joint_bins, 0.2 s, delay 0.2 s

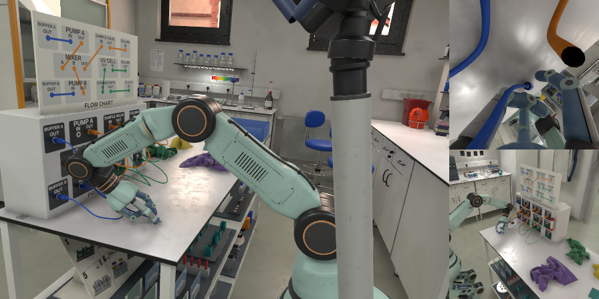R joints -3 38 73 -20 96 155, 439 -57 8, -57 -37 -73, -61 -40 68, 43, tips 0 28 103, 26 15 147, -26 15 147. Torso joints 145. Base. Camera 25 657 455, 26 -93 -25, -95 -29 8

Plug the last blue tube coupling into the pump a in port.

128 128 128 128 128 128 45 128 128 128 117 121 127 140 122 127 128 128 128 128
